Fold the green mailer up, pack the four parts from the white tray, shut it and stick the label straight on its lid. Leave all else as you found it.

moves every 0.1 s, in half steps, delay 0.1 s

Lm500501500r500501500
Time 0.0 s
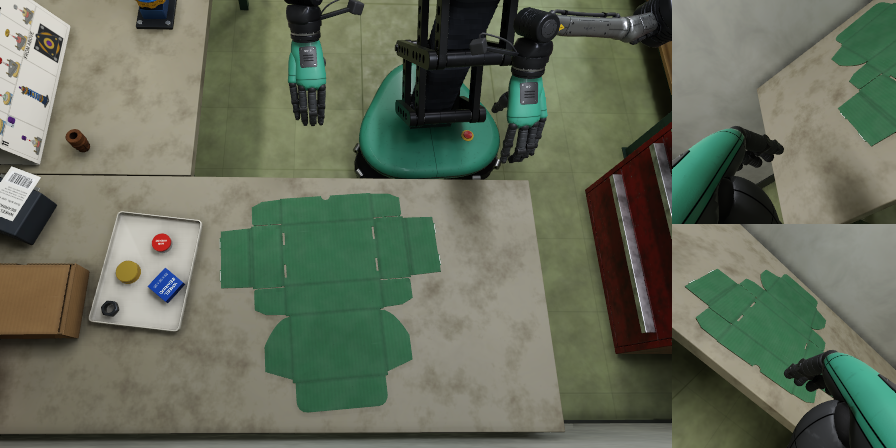C571 R496728405500600501509501400096t515488623i521606624m504606625r487607622l472604602e493618484 L593718378500600500490500600096t515512623i521394624m504394625r487393622l472396602e671687428

L504500500500504502500t500494501i500506501m500506500r500506500l500504502
L512500503498508504500t500489501i500511501m500512500r500512500l500509504
L523500507495514508500t500489501i500512501m500512500r500512500
L533498510493522511500t500488500i500512500m500512500r500512500l500504502
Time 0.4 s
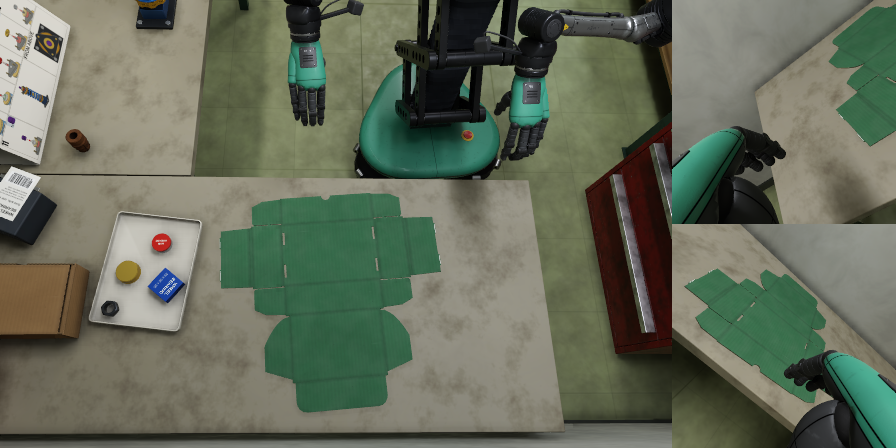C571 R496728404500600501509501400096t515488623i521606624m504606625r487607622l472604602e493618484 L594718378498600499494501600086t515504624i521403626m504402625r488402622l472402605e673688428

L541498511493530513500t500488500i500512500m500512500r500512500l501505503
L545500511490532515500t500488500i500511500m500512500r500512500l501510503
L547500511490532515500t500487500i500511500m500512500r500512500l500515503
L547500513490532515500t500489500i500512500m500512500r500512500l500515501
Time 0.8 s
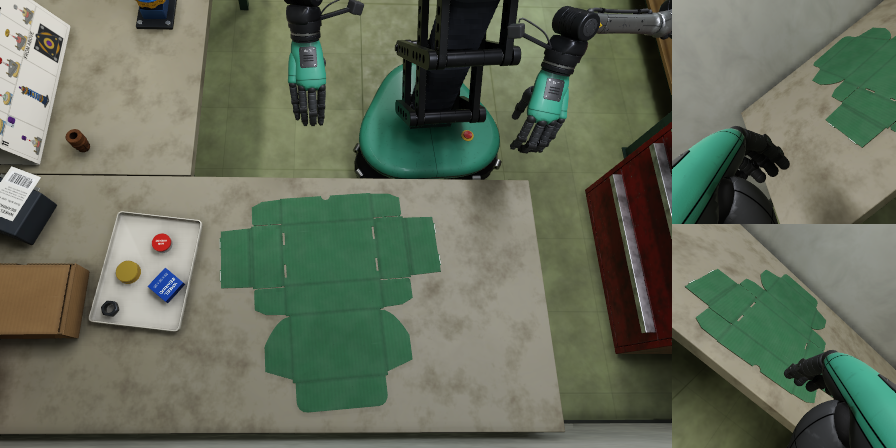C571 R496728405500600501509501400096t515488623i521606624m504606625r487607622l472604602e493618484 L603718380488599494515508599058t515490624i521417626m504417625r488417622l473411609e689691435

L545500511490534517500t500490500i500512500m500512500r500512500l500512500
L545500511490534517500t500491500i500512500m500512500r500511500l500511500
L547500511490532515500t500491500i500506500m500505500r500505500l500505500e566490561
L547500511490532515500t500501500i500501500m500501500r500504500l500505500e560484561
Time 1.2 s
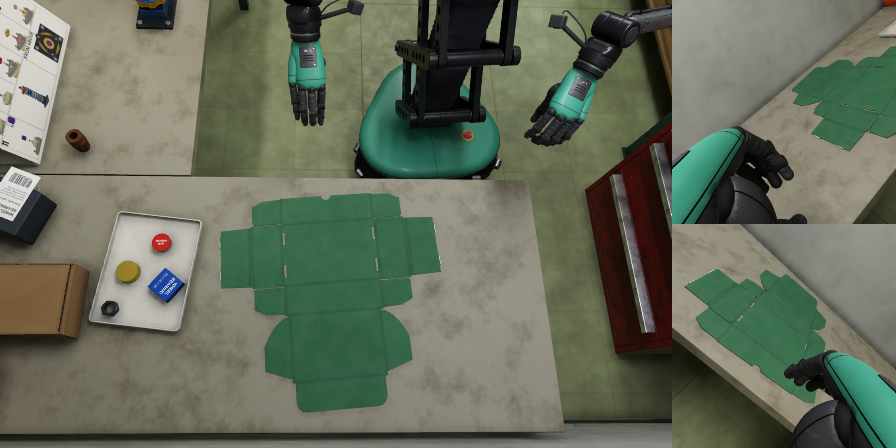C571 R496728405500600501509501400096t515488623i521606624m504606625r487607622l472604602e493618484 L612718382475596491537518591031t515478624i521432626m504432625r488431622l472427609e705693448

L545502511492532515500t500492498i500507498m500503499l500504500
L545500509492532517500t500498500i500502500m500502500l500503500
L545500509490532517500t500493498i500504499m500502499
L547500509490532515500t501485496i500507498m500504499
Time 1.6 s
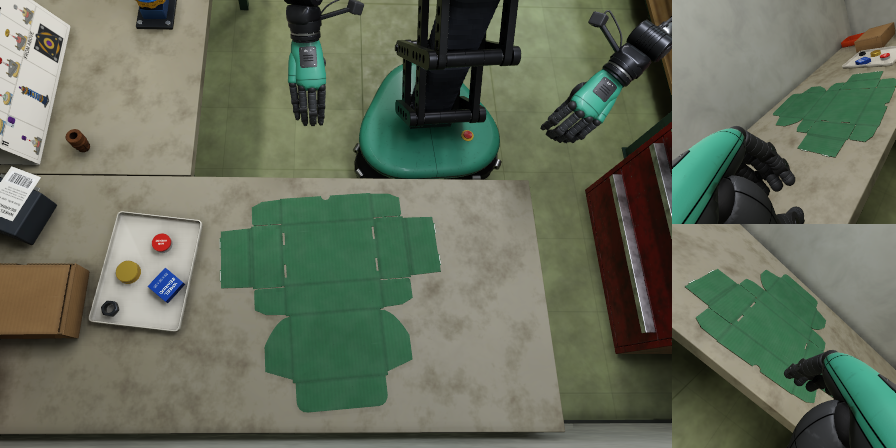C571 R496728405500600501509501400096t515488623i521606624m504606625r487607622l472604602e493618484 L621718384462592493555529579022t515472624i521436625m504434625r488434622l472431609e717689460

L548500507490534515500t500499500i500499500m500501500
L546502507490534515500t500495499i500502500m500502500
L543502509490534517500t499508503i500494502m500498501
L543500511490534517500
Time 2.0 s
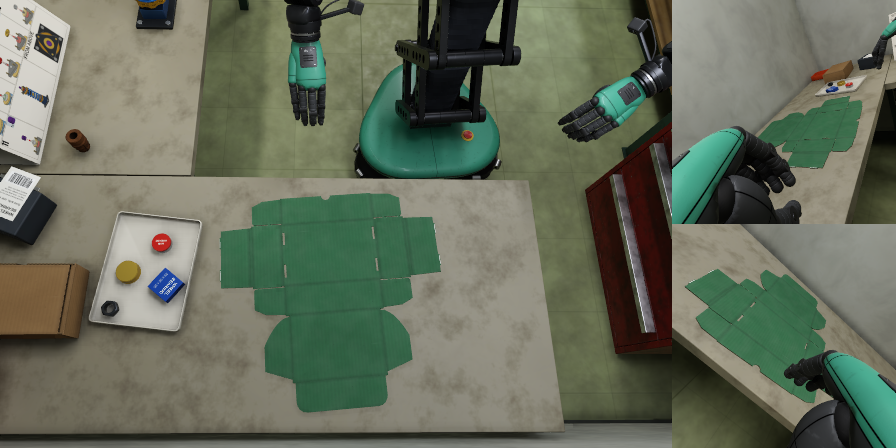C571 R496728405500600501509501400096t515488623i521606624m504606625r487607622l472604602e493618484 L631718386451587496568541561014t515466622i521438625m504436625r488434622l472431609e721689468

L543500509490532515500
L541500509490532515500
L533500508493526513500
L524500505493518509500
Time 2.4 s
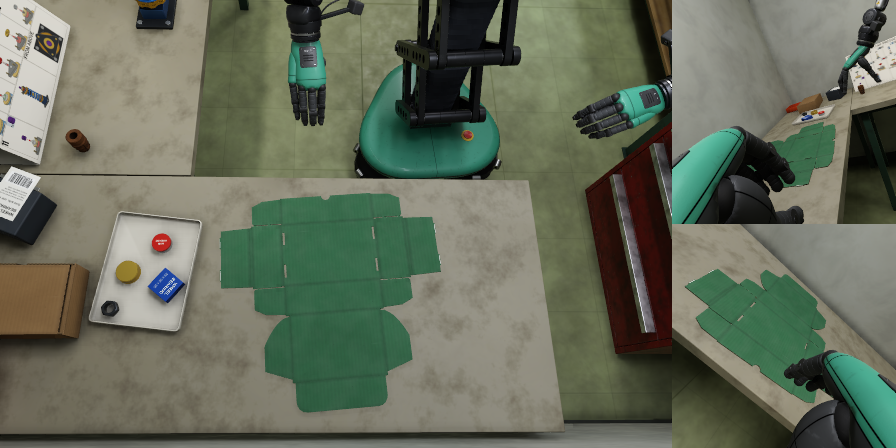C571 R496728405500600501509501400096t515488623i521606624m504606625r487607622l472604602e493618484 L639718388441581503574553542022t515471625i521434626m504434625r488434622l472431609e720694470

L512500503496510504500
hold
L500500500500502500500
hold
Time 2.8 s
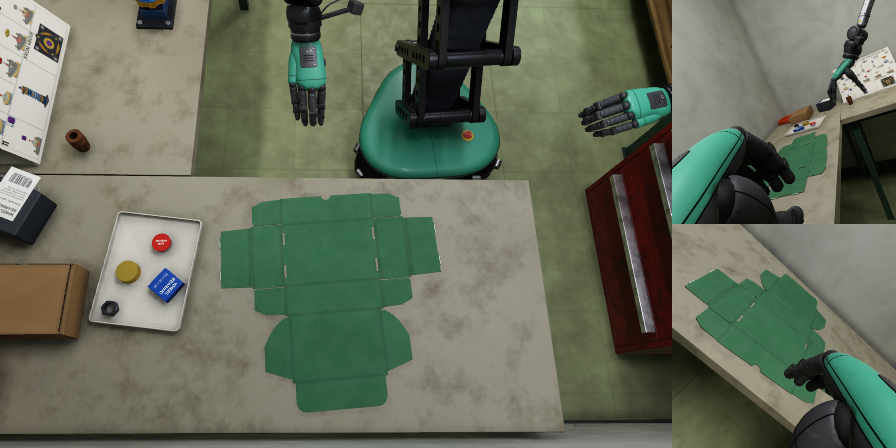C571 R496728405500600501509501400096t515488623i521606624m504606625r487607622l472604602e494618484 L642718389439579505575556536022t515471625i521434626m504434625r488434622l472431609e719696470

hold
R500506500 L500506500502500500500e496516500
R500520500e503516492 L498522500e484560502
R500538500502500500500e505530489 L498540500e472598503
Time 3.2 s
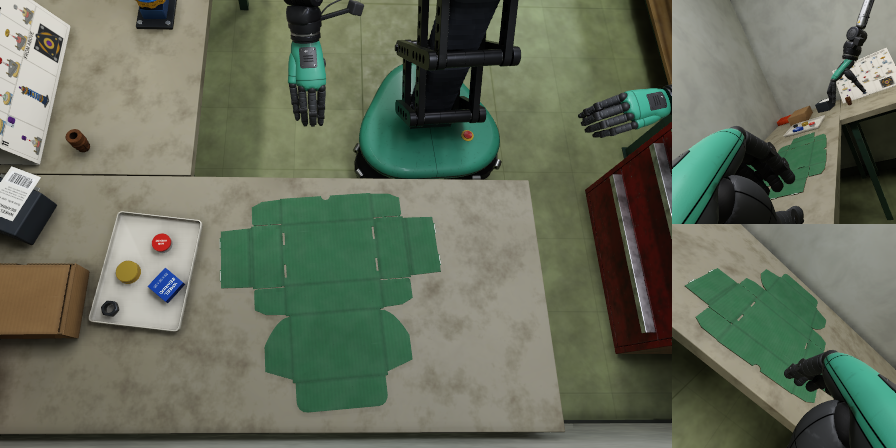C571 R496729405500600501509501400096t515488623i521606624m504606625r487607622l472604602e493618484 L642719389439579506575556535022t515471625i521434626m504434625r488434622l472431609e719697470

R500548500e505540490 L500550498e466612502
R500548498e505544494 L500548498e466606500
R500536500e508538501 L500536500e468596497
R500520502498500500500e513524505 L500518502e470578495
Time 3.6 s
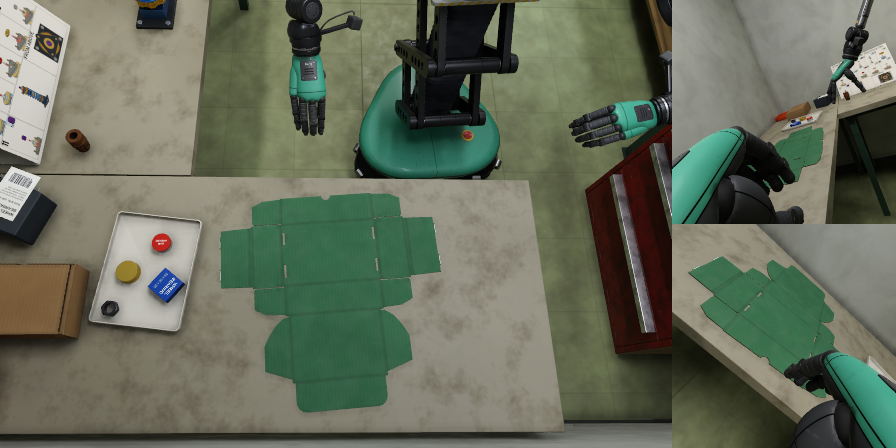C571 R496740404500600502509502400096t515488623i521606624m504606625r487607622l472604602e494626482 L641729388439579506575556536022t515471625i521434626m504434625r488434622l472431609e712719470

R500504502 L500502502e476546495
Le486514498
L500496502
hold
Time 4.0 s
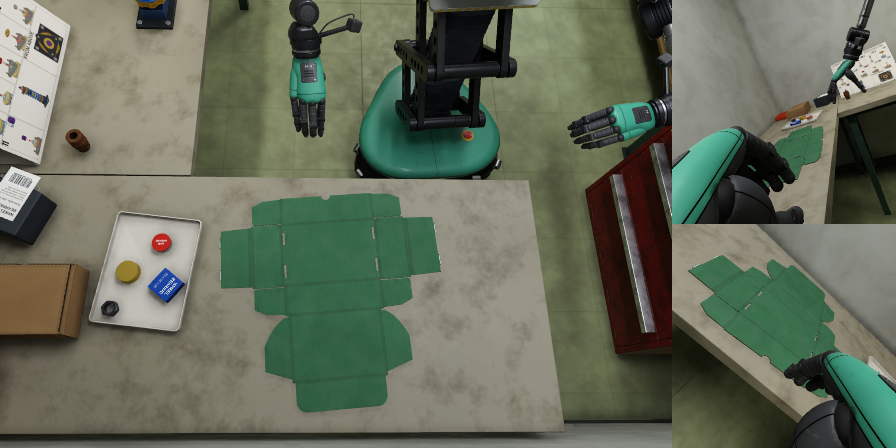C571 R496740404500600501509501400096t515488623i521606624m504606625r487607622l472604602e496629483 L642730388439579506575556536022t515471625i521434626m504434625r488434622l472431609e707730469

hold
Rt500505501i500495501m500495500r500495500l500497502 L507504487498498496500
Rt500510501i500490501m500489500r500489500l500492504 L517506474495498491500
Rt500511501i500488501m500488500r500488500l500491504 L529510455492496485500
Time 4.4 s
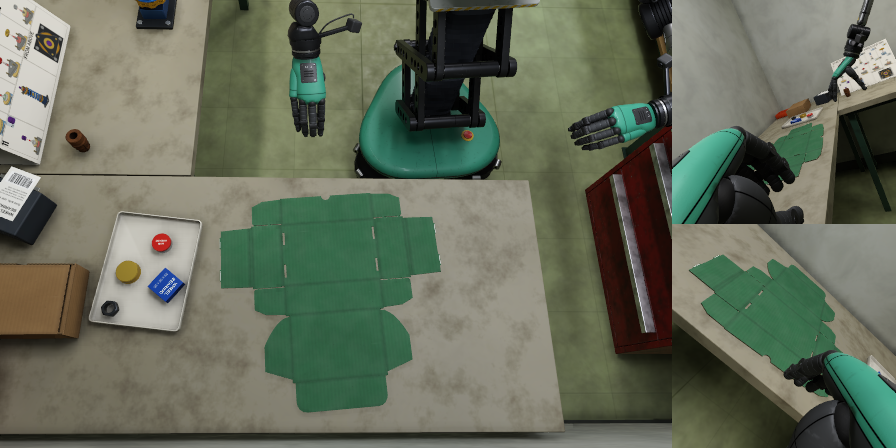C571 R496741405500600501509501400096t515491624i521602625m504604625r488604622l472603603e496629483 L643731387440580504576554536022t515471625i521434626m504434625r488434622l472431609e707729469

Rt500513500i500488500m500488500r500488500l501492504 L539514438490492481500
Rt500512500i500489500m500488500r500488500l501494503 L546516425488492479500
Rt500512500i500489500m500488500r500488500l500491503 L549518423486492476500
Rt500513500i500489500m500488500r500488500l500489502 L548518425486492476500
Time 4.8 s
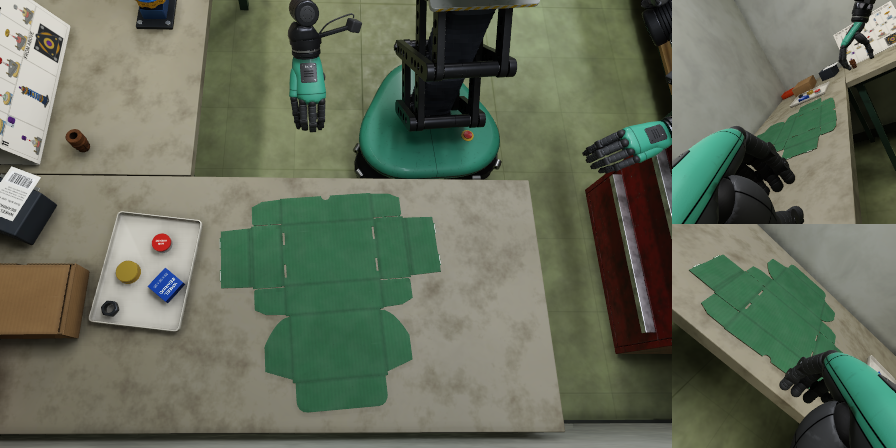C571 R496741405500600501509501400066t515506624i521587626m504588625r488588622l473593608e496629483 L651734373452587496581547535022t515471625i521434626m504434625r488434622l472431609e706726461

Rt500512500i500488500m500488500r500488500l500488500 L544516430486492478500
Rt500510500i500488500m500488500r500488500 L534512447490492483500
Rt500509500i500488500m500488500r500488500 L524508464493494489500
Rt500509500i500494500m500495500r500495500l499495499 L512504483497498494500
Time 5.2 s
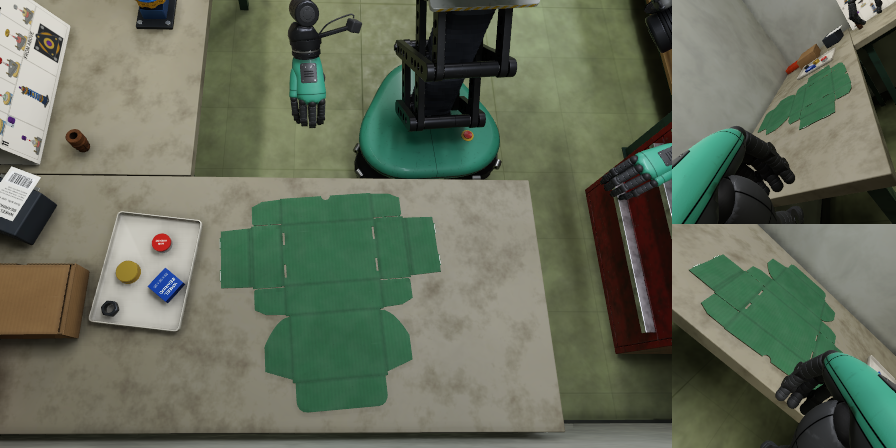C571 R496741405500600501509501400038t515520624i521572626m504573625r488573622l473578609e496629483 L660738359465593487585538537022t515471625i521434626m504434625r488434622l472431609e703721453

Rt500503500i500495500m500495500r500495500
Rt500503500r500498500l500494500 L500500500
Rt500502499i500497499m500498499l500494500
Rt500501500i500499500m500499500l500498500
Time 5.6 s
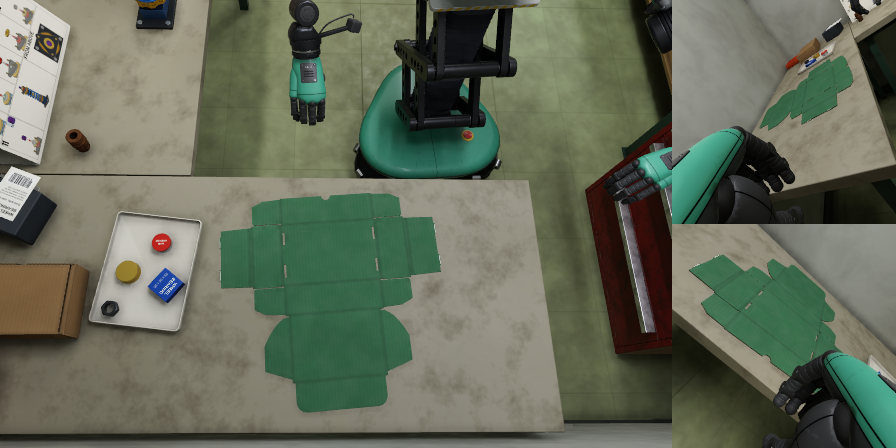C571 R496741405500600501509501400026t515525624i521566626m504567625r488567622l472572609e496629483 L661738358466593486586537536022t515471625i521434626m504434625r488434622l472431609e703720451

R500498496t500504499i500498499m500498499l500497500
R497498488496498502500t501510498i500495499m500497500
R494498477492498503500t500501500i500501500m500500501
R492498465487498507500t500501500i500499500m500500501
